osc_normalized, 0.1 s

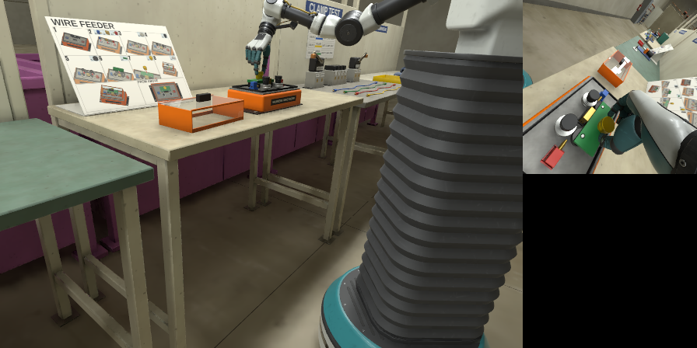R 541 -437 978, 0 0 -100, 50 87 0, 22, tips 16 21 124, 15 73 125, 6 43 74, -10 40 66, -21 39 60. Base. Camera 588 855 1089, -5 -92 -38, -100 4 6

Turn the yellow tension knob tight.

[0.000, 0.000, 0.000, 0.001, 0.001, -0.006, 0.68, 0.000, 0.000, 0.000, 0.000, 0.000, 0.000, 0.000, 0.000, 0.000, 0.000, 0.000, 0.000, 0.000, 0.000, 0.000, 0.000, 0.000, 0.000]
